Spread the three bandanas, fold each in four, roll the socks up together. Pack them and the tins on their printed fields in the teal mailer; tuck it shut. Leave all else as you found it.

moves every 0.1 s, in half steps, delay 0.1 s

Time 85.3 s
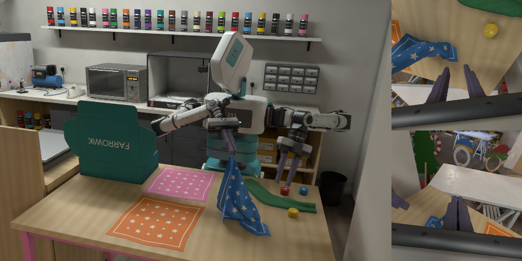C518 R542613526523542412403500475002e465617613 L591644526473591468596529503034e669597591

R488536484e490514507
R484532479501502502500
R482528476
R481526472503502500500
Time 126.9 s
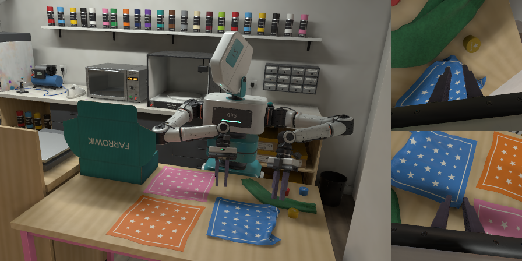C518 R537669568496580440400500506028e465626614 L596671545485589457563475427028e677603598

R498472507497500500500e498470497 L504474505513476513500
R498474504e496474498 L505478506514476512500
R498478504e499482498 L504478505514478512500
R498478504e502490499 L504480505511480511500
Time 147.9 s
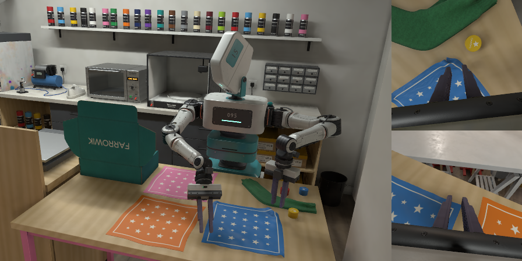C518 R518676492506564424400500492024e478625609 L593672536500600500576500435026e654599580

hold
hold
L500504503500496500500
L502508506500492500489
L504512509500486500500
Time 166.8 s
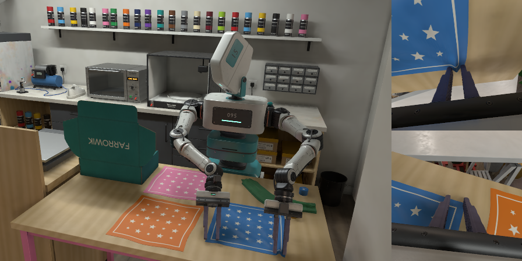C518 R523684492496564424400500506032e487630607 L581685476488583446598500479020e633614572

hold
hold
L503514500502500499493
L503514500502500499493
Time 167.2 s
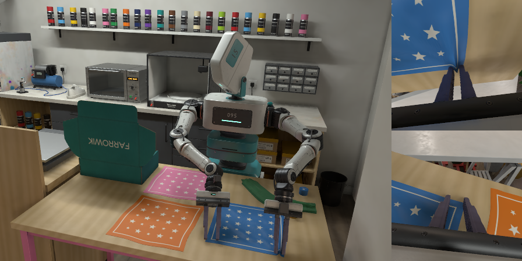C518 R523684492496564424400500506032e487630607 L581685476488583446598500478005e633614572

L503514500502500499495
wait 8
R496508498
R496508498501500502494
R497510500
hold
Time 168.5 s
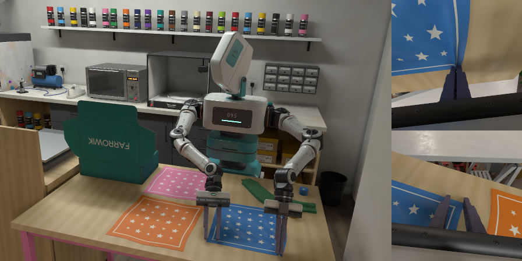C518 R523684492496564423400500505032e487630607 L581685476488583445598500478002e633614572

hold
hold
R496512498
R496512498502502499494
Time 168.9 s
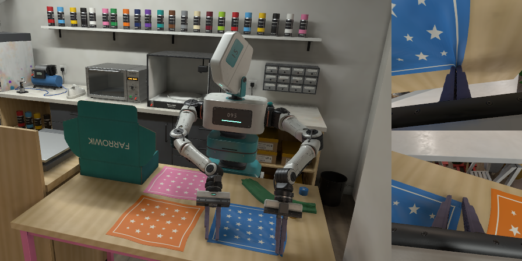C518 R523684492496564423400500505026e487630607 L581685476488583445598500478002e633614572

hold
hold
hold
R496514501501500502492
hold
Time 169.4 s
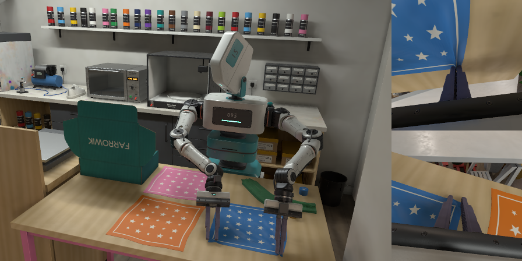C518 R523684492496564423400501506021e487630607 L581685476488583445598500478002e633614572

R493514500504502502500
hold
R493514500503502500493
R493514500503500500493
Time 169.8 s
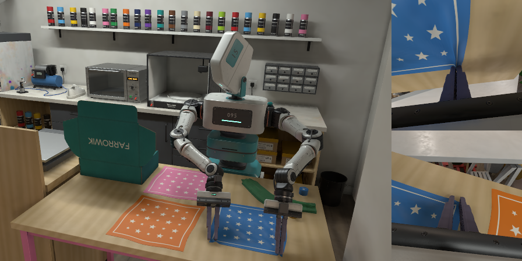C518 R524684492496564423400500505013e487630607 L581685476487583445598500478002e633614572

hold
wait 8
R490516500
hold
L507514500
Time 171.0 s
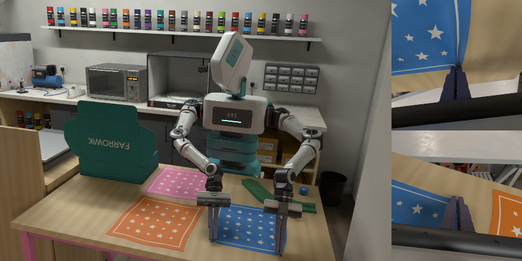C518 R524684492497563423400501504005e487630607 L580685476487583445598501478002e633614572

hold
hold
hold
R488514501
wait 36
R490508500504504502500 L506508501
R492502503505504504500 L505500504
R493490508505504504500 L505488506
R497478512 L504474509
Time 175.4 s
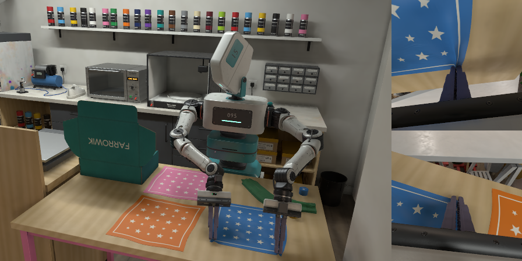C518 R524683492496565424400500506004e487630607 L580684477487583446598500478002e633614572

R499466516502504503500 L507464515499498498500
R502462519 L509462521
R504462522504502502495 L510462523499498498500
R505462526 L509464526
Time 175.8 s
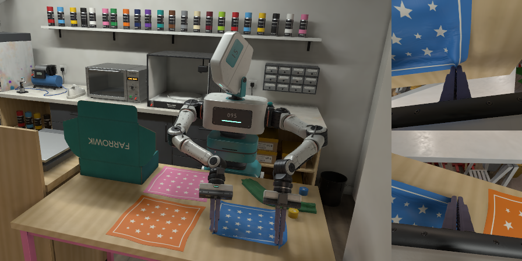C518 R525677496494566425400499507003e485626607 L580677481488583445598500479002e638610573

R506462528503500500500 L512464529
R507464530503500500500 L513464530497500500500
R509468531 L512466531
R508472534503502500500 L513470533497498500500
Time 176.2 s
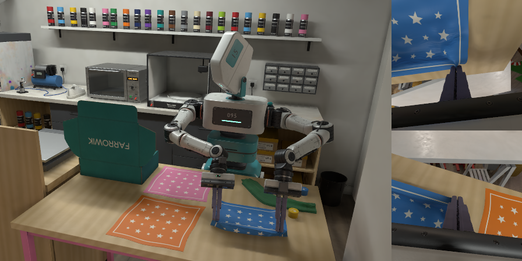C518 R527668502494567426400499507002e480622607 L582669488488582444598500478002e644605575

R508472537 L514472537
R511474537503500500500 L515474539
R511478537503500500500 L515476539498500501500
R509480538503500500500 L512478539
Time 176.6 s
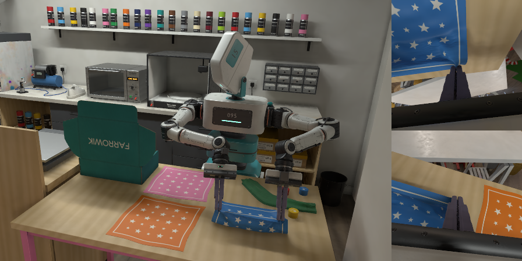C518 R529662511494568427400499507002e476620608 L584663496488581443598500479002e652602579

R510482540503500500500 L512482539
R510488540 L512486539499500498500
R512498539503500500500 L513496540497500500500
R512506539503500500500 L513506540
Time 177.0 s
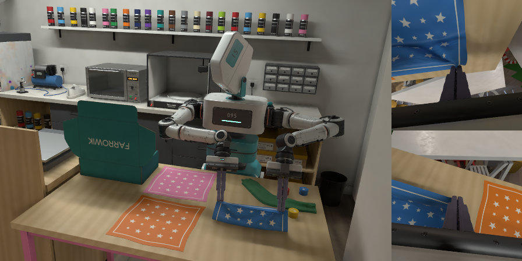C518 R532659519494569428400499507002e473618609 L587659505488580442598500479002e658601583

R510514540504500499500 L513514540
R510518540 L512518541497500500500e523500517
R510520540503500500500 L510520540
R510522540504500502500 L512520539
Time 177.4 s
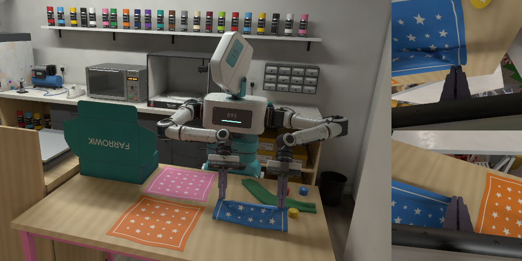C518 R534662528495571429400499507002e471619610 L589662514487579440598499479002e665601587

R511526537e498504501 L511524537500498500500
R510528536503502500500 L510528536498498501500
R510528536 L510530536497500500500
R511530534503500500500 L511530534
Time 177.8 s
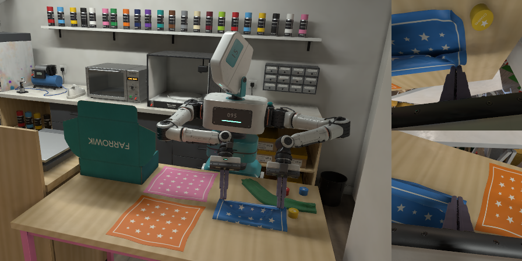C518 R537668536494572431400499508002e471621610 L592668522487578439598500479002e669604590

R509532531503500500500 L510530533498500501500
R507532532504500499500 L508532534498500501500
R507532532 L507532532497500500500
R507530530503500500500 L509530531497500500500
